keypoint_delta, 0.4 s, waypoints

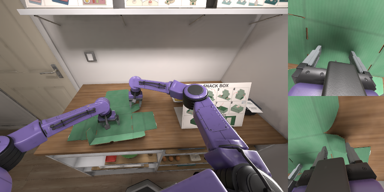R -67 553 494, -8 100 -1, 99 8 15, 61. L -228 591 356, -3 100 8, 99 1 16, 93. Base. Head -18 43. Camera 607, 0 68 73, 100 0 0

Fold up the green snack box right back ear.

R547524509455473492440506490 L502509501500503499491497497
